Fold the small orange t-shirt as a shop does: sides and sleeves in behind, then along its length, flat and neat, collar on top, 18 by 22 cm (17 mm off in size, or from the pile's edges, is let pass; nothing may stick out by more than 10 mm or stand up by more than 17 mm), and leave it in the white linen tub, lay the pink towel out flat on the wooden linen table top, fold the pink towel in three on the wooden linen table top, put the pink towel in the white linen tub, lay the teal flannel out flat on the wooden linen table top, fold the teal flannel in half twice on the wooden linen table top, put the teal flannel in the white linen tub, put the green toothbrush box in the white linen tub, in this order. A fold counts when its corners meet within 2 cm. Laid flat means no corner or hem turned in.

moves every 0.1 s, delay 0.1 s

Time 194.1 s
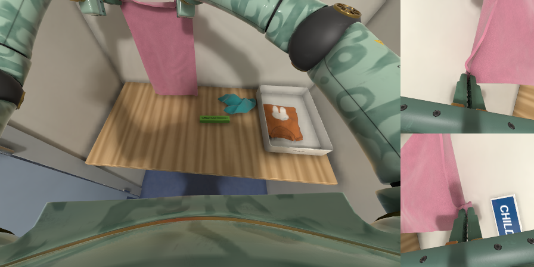C560 R482544407472546584504413549004e552527314 L430543411537546581497587452004e403541299

R498516479495501500500 L497517478494500501500e481505487
R498520476494501500500 L497520475493500501500
R498524473493501500500 L497524472493499501500
R497529469493501500500 L497529469493499501500
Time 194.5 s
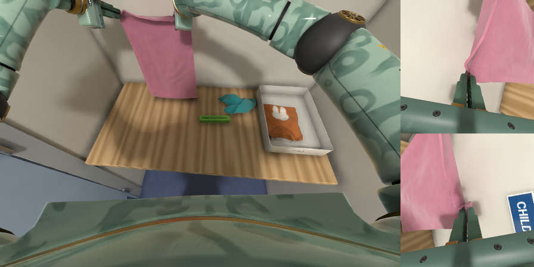C560 R481552398473552581505417555004e556529315 L429551402536553577496583445004e395544293

R497533466493500499500 L497533466493500501500
R497536464492500499500 L496536463492500501500
R497539462492501500500 L496539460492500501500
R497541461492501500500e507517498 L496541459492500501500
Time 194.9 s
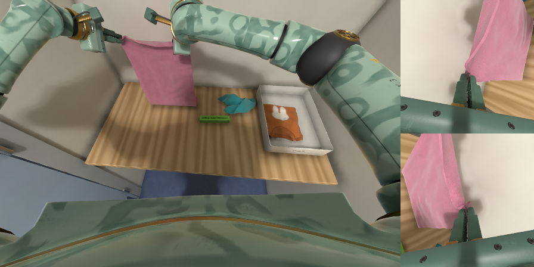C560 R479566383473560575505423563004e561536315 L427565388534560572496578437004e386549284

R496541460492501500500e504516498 L496542459491499501500
R496540461491501500500 L497540460491499501500
R497539462491501499500 L497539460491500501500
R497537464492501499500 L497538462491500502500
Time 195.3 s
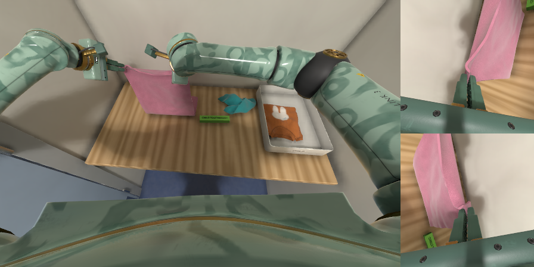C560 R478583367474568568506431572004e563544314 L426583371533568565495570429004e378553272

R497536465492501499500 L497537463491499502500
R498535465491501499500 L497535464491499502500
R497534466491501499500 L498534464492499502500
R497533467492501499500 L498534465492499502500
